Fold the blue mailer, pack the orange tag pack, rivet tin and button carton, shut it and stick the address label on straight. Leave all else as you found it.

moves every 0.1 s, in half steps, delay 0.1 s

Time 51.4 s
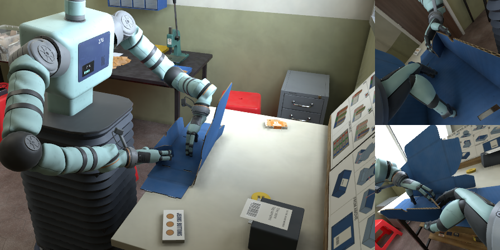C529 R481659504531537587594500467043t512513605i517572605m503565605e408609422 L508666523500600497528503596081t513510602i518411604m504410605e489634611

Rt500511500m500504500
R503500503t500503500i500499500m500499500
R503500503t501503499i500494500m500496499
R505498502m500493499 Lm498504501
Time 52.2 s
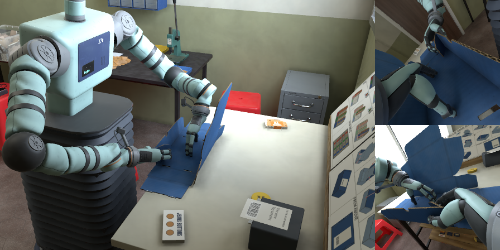C529 R482659505531538587594500467021t513526603i517561604m503557605e410610423 L508666523500600497528503596081t513510602i518411604m503410605e489634611

R504500505i500495500m500495499
Rt501508498i500496499m500495499
R503498501t501508498i500495499m500494499
Rt501509498i500495499m500494499
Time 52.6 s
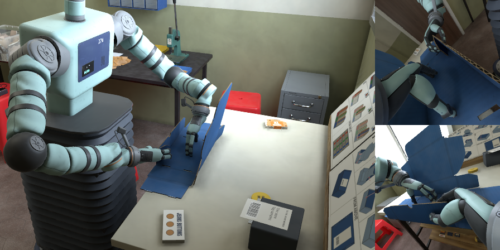C529 R483659506531537587594500467010t513532602i517556604m503552604e411610423 L508666523500600497528503596081t513510602i518411604m503410605e489634611

Rt501509497i500495499
Rt501510497i500495499m501495499
Rt501511496i500495499m501494498 Lm499503502
Rt501512496i500494499
Rt501514495i500493498m500493498
Rt501515494i500492497m500493497
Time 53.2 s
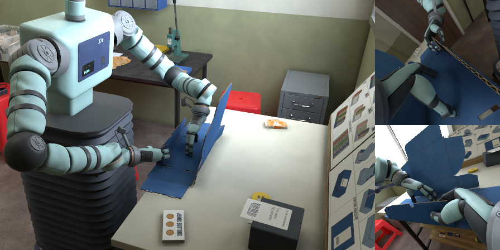C529 R483659506531537587594500467003t513534603i517552603m504549604e411610423 L508666523500600497528503596081t513510602i518411604m503410605e489634611

Ri500492497m500492497
R502498499t501508497i500496499m500496498
R504498499t500500499i500501500m501500500
R505498496t500499500m500501500
R504496492t500499500i500502500m500502500
R501494478t500499500i500503501m500503500
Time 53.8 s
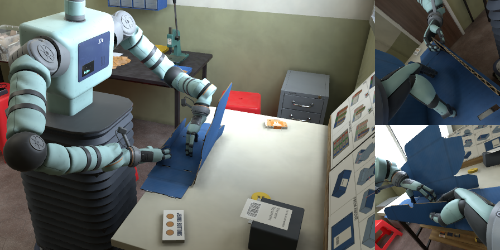C529 R483659505531537587594500467009t513530603i517553604m504550605e410609423 L508666523500600497528503596081t513510602i518411604m503410605e489634611

R493490458t500500499i500503500m500504500
R488486434t500490500i500510501m500510500 Lm499504502
R487482413t499481500i500516501m500515500e445454478
R489482400t500477499i500517501m500516500e452444479
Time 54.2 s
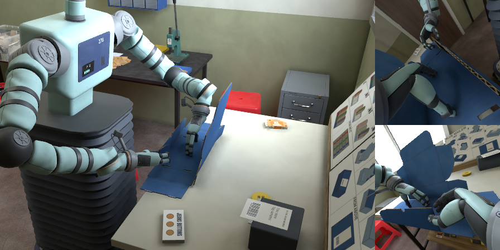C529 R481656488531538587594500467037t513516604i517567605m504563605e401602419 L508666523500600497528503596081t513510602i518411604m504410605e489634611

R495482400t500486500i500510500e472440483
R521488411t500496500i500503500m500505500
R555500431t500501501i500498500
R581506447
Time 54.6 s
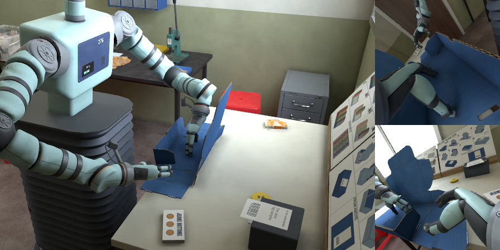C529 R488655470531537588594500467051t513507604i517572605m504570605e402593417 L508666523500600497528503596081t513510602i518411604m504410605e489634611

R594510459
R598512466
R599512468
R597514475
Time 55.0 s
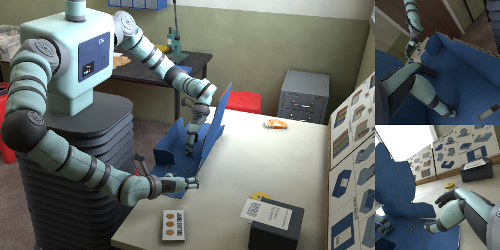C529 R509658462530537588595500468051t513508605i517571605m504570605e419594420 L508666523500600497528503596081t513510602i518411604m504410605e489634611

R592516489
R575516517
R548516550 Lm498504502
R511510560
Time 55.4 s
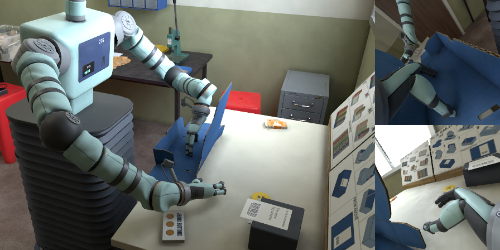C529 R523661466530537588595500468050t513508605i517571605m504571605e433599428 L508666523500600497528503596081t513510602i518411604m504410605e489634611

R468496546
R446486539
R447488547e450516485
R466490559e463530497
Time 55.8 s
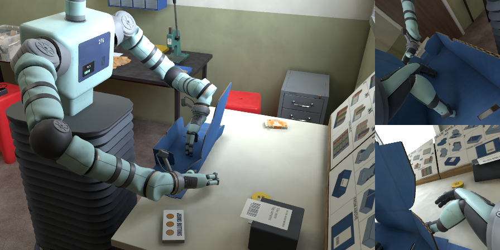C529 R514660476531538587594500466049t512509605i517571605m504570605e423603424 L508666523500600497528503596081t513510602i518411604m503410605e489634612

R490494570e474554512
R509498565e487564524
R523502551 Lm499504501
R523502534t501499500
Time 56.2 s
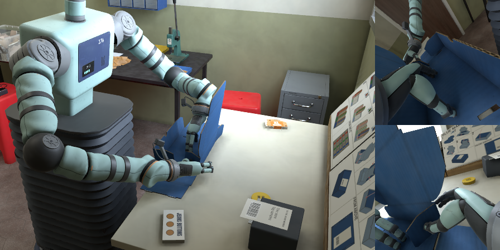C529 R515659491531538587594500467050t512508605i517571605m504570605e420615429 L508666523500600497528503596081t513510602i518411604m503410605e489634611

R512502515t501499500
hold
hold
hold
Rt500501500
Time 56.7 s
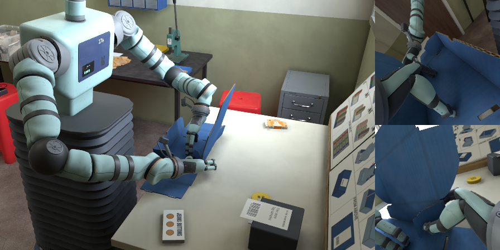C529 R516660491531538587594500467051t513507605i517571605m504570605e420617430 L508666523500600497528503596081t513510602i518411604m503410605e489634611

hold
Rt499500500i500495500m500495501
R501498502i500489500m500490500
R501500504i500488500m500488500
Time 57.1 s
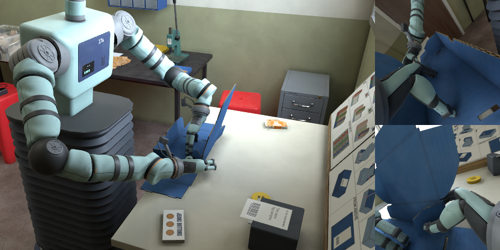C529 R516659491531537587594500467046t513507604i517566605m504566605e420618430 L508666523500600497528503596081t513510602i518411604m503410605e489634611

R500500506i500488500m500488500
R500500504t500504500i501500500m500501500
R500500504t501508500i500501500m500503500
R500500504t501511499i500498499m500500499
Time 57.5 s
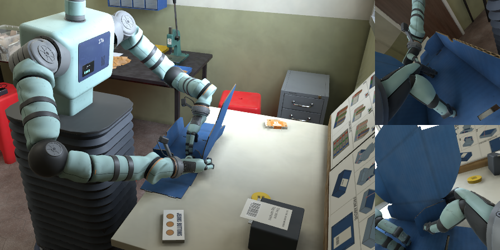C529 R516660492531538587594500467038t513509605i518559605m504560605e419619431 L508666523500600497528503596081t513510602i518411604m503410605e489634611

R500500504
R500500504t500507499i500496499m500496499
R500500504t500506500i500496500m500497500
R500498504t500506500i500495500m500497500
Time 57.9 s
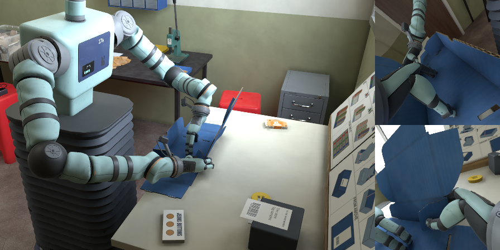C529 R515660493531537587594500467026t513518604i518556605m504556604e418621432 L508666523500600497528503596081t513510602i518411604m503410605e489634611

R500498506t500506499i500494499m500497500
Rt500507499i500492498m500496500 Lm499504502
R499500503t501508498i500492498m500495499
Rt501508498i500493498
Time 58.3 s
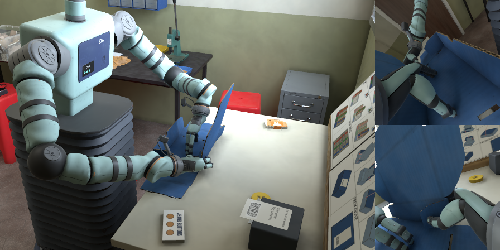C529 R515660494531537587594500467014t513524603i518550604m504552604e418622433 L508666523500600497528503596081t513510602i518411604m504410605e489634611

Rt501508498i499493498m500496499
Rt500507499i499493498m500496500
Rt500506499i499492498
Rt500508498i500491497m500496499
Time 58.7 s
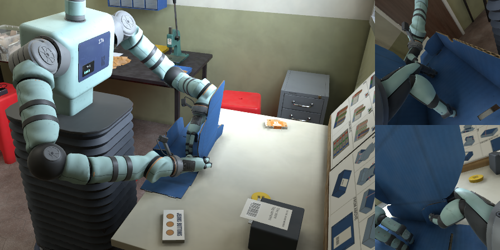C529 R515660494531537587594500467005t514529603i517546604m504547604e418622433 L508666523500600497528503596081t513510602i518411604m504410605e489634611

Ri500491497
Ri500491497m500497499
Ri499493498m500498500
Rt500504499i500495499m500499500 Lm498504502
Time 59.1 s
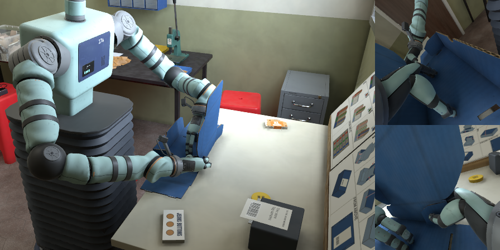C529 R515660494531537587594500467005t513528603i517546605m504546604e418622433 L508666523500600497528503596081t513510602i518411604m503410605e489634611

Rt500502500i500498500
R497498499t500500499i500500499m500500499
R495498498t500499499i500501499m500501499
R492498496t500499500i500502500m500502500
R487494481t500498500i500502500m500502500
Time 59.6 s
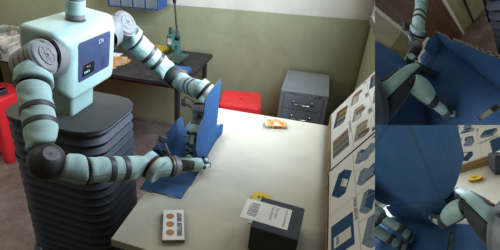C529 R515660494531538587594500467008t513527603i518548604m504547604e417622432 L508666523500600497528503596081t513510602i518411604m503410605e489634611

R480488463t500496501i500503500m500503500
R465480447497496499500t500488501i500513500m500513500
R447472437492492496500t500480501i500521499m500519500
R434466450485486495500t500480500i499525498m500525499 L496502501
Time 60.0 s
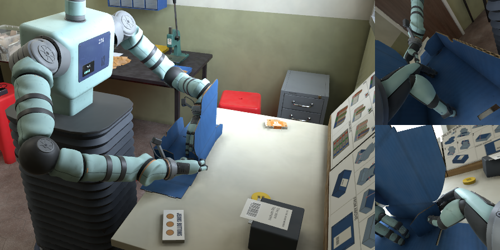C529 R508657484530539587595498468027t513518604i518558605m504557604e415606423 L508666523500600497528503596081t513510602i518411604m503410605e489634611

R429462471478480493500t499482500i500519500m500520500 L496476501
R441462490476478492500t499484500i500515501m500516501 L496438501t501499501m500504501
R456464508473478491500t500487499i500512500m500513501 L494406507t498502501m501499499e533462503
R469468520473476491500 L497406520498494505500t497503501m502497499e527464516
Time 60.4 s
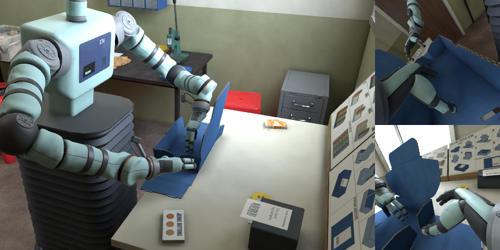C529 R494649478520554582598487484080t512493604i518586605m504585605e408590417 L508654523500600498527502596081t516508603i518411604m502414607e494629613

R479474525473476491500 L506424540494486513500m501497499
R489478528473476491500 L516452556491480521500t498502500
R494478530473476491500 L519478563489476523500
R497478531473478491500 L520490567487474524500
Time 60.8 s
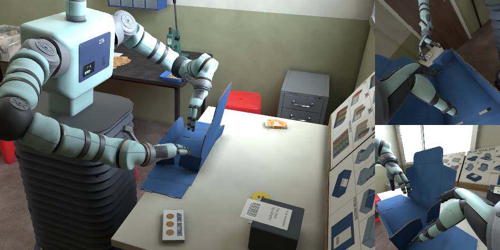C529 R491645483511569572598479505081t513490603i518589604m504589605e411582417 L510643534488599490512511599081t513511603i518411604m503411606e494625624

R497478531473478491500 L520492567487474524500e465508560
R497480531473476491500 L520494567488474526500e463508556
R498482530473476491500 L520496567490474525500e464504554
R501484532473478491500 L520496565489474523500
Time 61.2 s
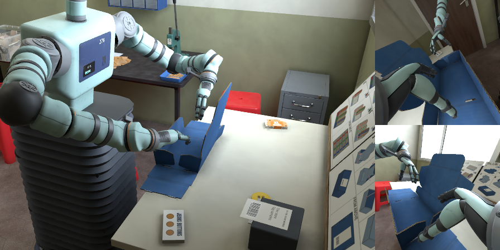C529 R490641488506580560594475524081t513490603i518589604m504589605e418573419 L514641546474594479492520598081t513511603i518411604m503411606e486626638

R501484532475478490500 L519494563489474523500
R503488531475478490500 L521498558489474523500
R505490530473478491500 L524502549489474523500
R507492531473478491500 L529506538489474523500
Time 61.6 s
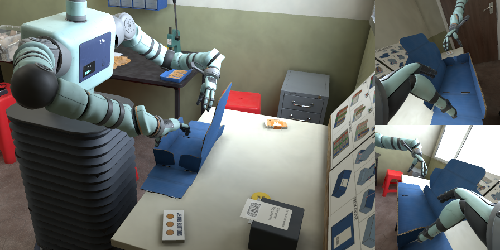C529 R491639494504590543586475545081t513490603i518589604m504589605e427565423 L519641559464586465469524592081t513511603i518411604m503411606e478626647

R510496533473478491500 L533508531489474523500
R512498532473478491500 L534512522489474523500
R511500530473478491500 L535514513489474521500
R514502531473478491500 L537516508489474521500
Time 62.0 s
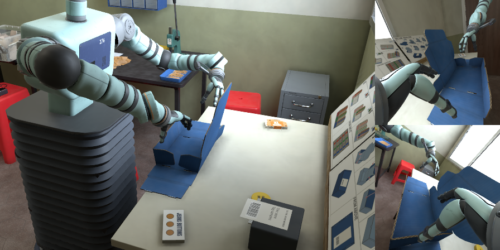C529 R494639501505597524575480563081t513490603i518589604m504589605e439557431 L526643565458575450447524581081t513511603i518411604m503411606e475628648

R516504532473478491500 L538516505489474523500
R518506532473478491500 L540518504489474523500
R517510530472480489500 L540518504489474521500
R514526527477482489500 L539518503489472521500
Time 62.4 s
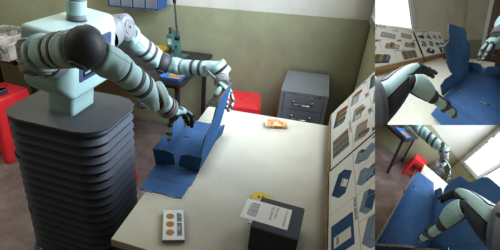C529 R498641507509599505562490578081t513490603i518589604m504589605e450551443 L535647565456562435428519567081t513511603i518411604m503411606e475631644

R511546524480484492500 L539518501489472523500
R506570515488488496500 L541520491489474521500
R500588504 L544522480489474521500
R497580499499500498500 L547528459491476521500
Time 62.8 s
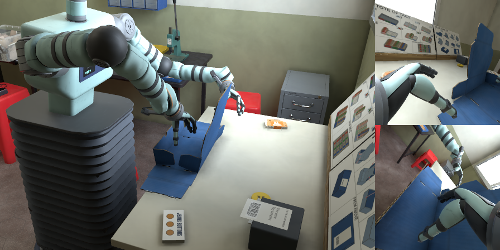C529 R501654511514599494553498585081t513490603i518589604m504589605e458563447 L545651564461548421414511549081t513511603i518411604m503411606e476634639

R497560497 L550534439492478518500
R497544499 L541530438494482513500
R498532501 L531522450497486510500
R496522500 L517512470500492504500
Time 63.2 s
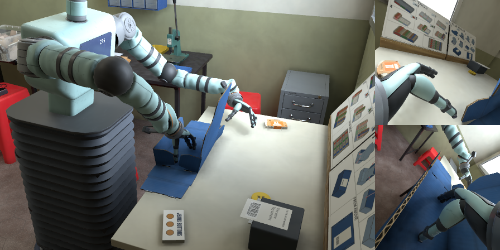C529 R501666511515599494553497585081t513488603i518589604m503588605e458573446 L556658553467538413407501536081t513511603i518411604m503411606e481636626

hold
Rm502502501
R498520494t503503501i501500500 L503500497
Rm502503501
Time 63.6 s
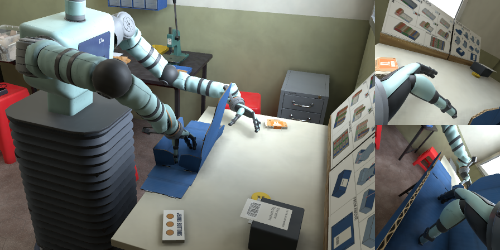C529 R501666512515599494553497585081t511487602i517589604m502588604e458574446 L557659550469538413406500534081t513511603i518411604m503411606e482636624

Rt503504501m503503501
Rt503504502i501500500m503504501 L499496498
Rt504505502
Ri501500500
Rm503504501
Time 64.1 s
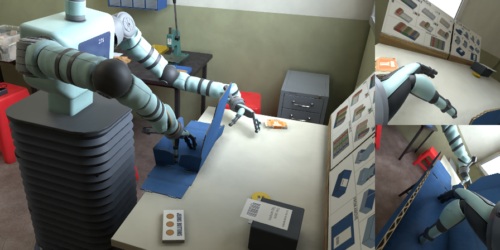C529 R501666511515599493553497584081t512488603i518590604m503589605e458574446 L557659550469538413406500534081t513511603i518411604m503411606e482636624

hold
Rt504505501
Rm503504501
hold
Rt504506502i500499500m503505501
hold
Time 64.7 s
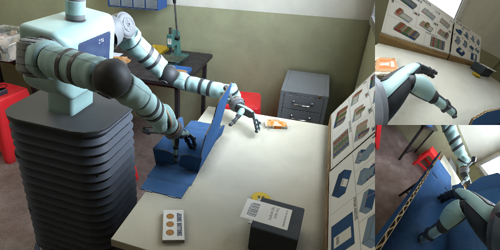C529 R501666511515599493553497584081t512489603i518590604m503590605e458573446 L557659550469538413406500534081t513511603i518411604m503411606e482636624

Rt505505501
Rt505506501
hold
Rt505505500
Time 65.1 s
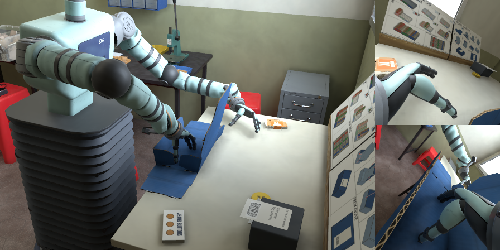C529 R501666511516599493553497585081t512490603i518589604m504590606e458573446 L557659550469538413406500534081t513511603i518411604m503411606e482636624

Rt505504500
hold
Rt505505501m502503500
hold
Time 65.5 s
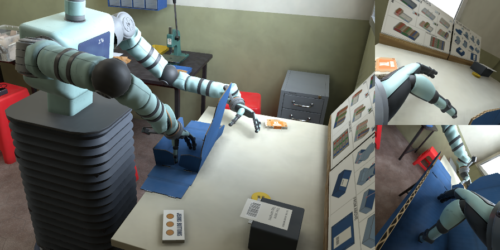C529 R501666511515599493553498585081t512489602i518589604m504590606e458573446 L557659550469538413406500534081t513511603i518411604m503411606e482636624

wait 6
Rm502503499
hold
L498502490t500493501i500505501m500505499
Rt506505501m502502500 L491508465t500488501i500510501m500510499
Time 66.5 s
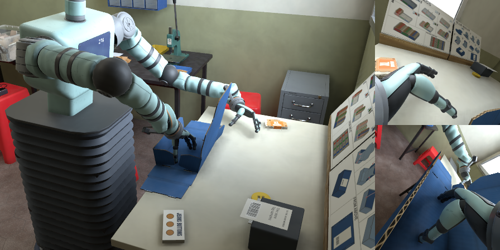C529 R501666511515599493553498585081t512489602i518589604m503590604e459573447 L557660549469538413406500534081t513510603i518413605m503412605e482637624

Ri499500500m502502501 L481510449t500487502i500513501m500511500
L470506453500498500500t500491501i500511500m500513500
L460502472t500494499i500504500m500505500
L452496498t500497498i500504500m500505500
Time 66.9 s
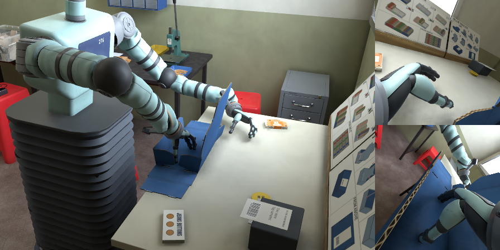C529 R501666511515599493553498585081t512489602i517589604m503590605e459573447 L549661540470538412405500532056t513495605i518426606m503426605e479640623

L449490512t500503500
L446488509t500489500i500513499m500508499
Ri500499500 L446490499t502473496i500521497m500512498e464512524
Ri500498500m502501501 L448492485498502501500t503463490i499524494m500514497e468512512
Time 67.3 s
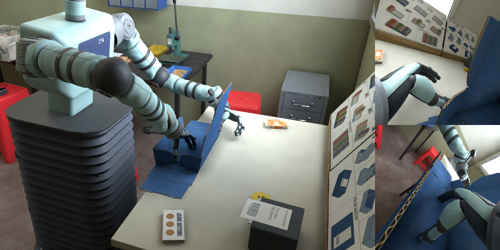C529 R501666511515599493553498585081t512489602i517589604m503590605e459573447 L539659542470538413405500532034t513483605i518439605m503434604e471642631

Ri500497501 L453494470t500510500i500490501m500495501
Ri500496501 L459498460t499526503
Ri500495502m503501502 L473500455t499533503
Ri500494502 L479504444t501532501
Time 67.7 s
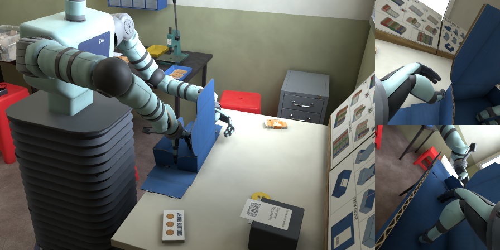C529 R501666511515599493553497585081t514488602i517585605m503587605e458573446 L532658536470537412405500532031t510474602i518431606m503430605e468643630

Ri501495501 L483508442t503536500
Rm502506500 L485508459t505537500
Rt501506501m501506499 Lt505517497
Ri501496501m501506499 Lt504506499
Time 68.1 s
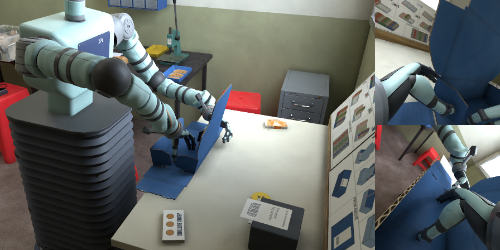C529 R501666511515599493553498584081t516490602i517584605m504589606e459573447 L529659528469538413406500533069t514511602i518430606m503429605e468645626

Rt500504501 Lt502500500
Rt500504501i501494502 Lt501495501
Rt499505501m499498500 Lt499491501
Rt499505501i502494501m498496500 L504500499t499487501
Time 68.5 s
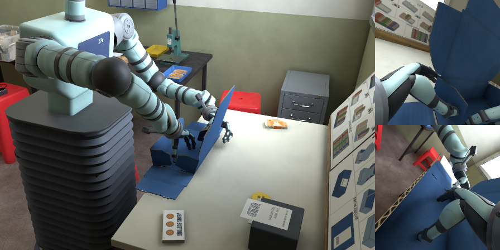C529 R501666511515599494553497585081t515490602i516582606m505593605e458573447 L529659529469537412406500533066t516508602i518430606m503429605e468645626

L506502500t499486501
Rt498505501 Lt498489500
Lt497492500
Ri503494502 Lt497495500
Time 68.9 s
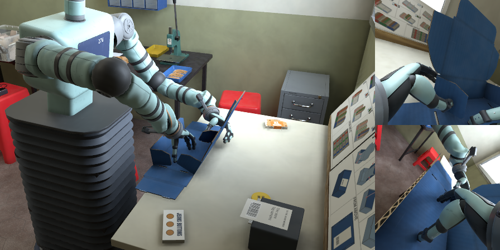C529 R501666512515599494553497584081t515489602i516582605m503590605e458573447 L530660529469537412406500533053t514495603i518430606m503429605e469644626

Rt497506501i503493502 Lt498496500
Lt499496500
hold
Rt496505501i504494501 Lt500495501i500502500m500503500
